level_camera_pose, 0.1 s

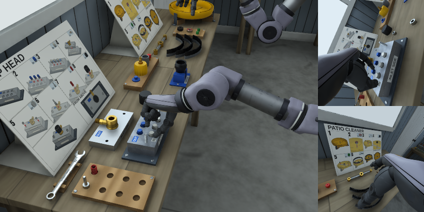R 112 398 1242, -31 94 -10, -40 -3 92, 96, tips 15 -12 123, 26 105 124, 5 106 125, -16 106 122, -40 102 103. L -23 544 645, -44 88 -16, 63 18 -75, 18, tips 15 -22 124, 22 -67 126, 5 -43 68, -12 -42 59, -28 -40 53. Base. Camera 1474, 0 59 81, 100 0 0
R528599561469594490460497592096t500500500i500500500m500500500r500500500l500500500 L494636411456588484563518425018t500500500i500500500m500500500r500500500l500500500 B500500500

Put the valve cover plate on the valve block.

R528599560 L492629413456588484563518425019t500499500i500498500m500500506r500501505l500501504
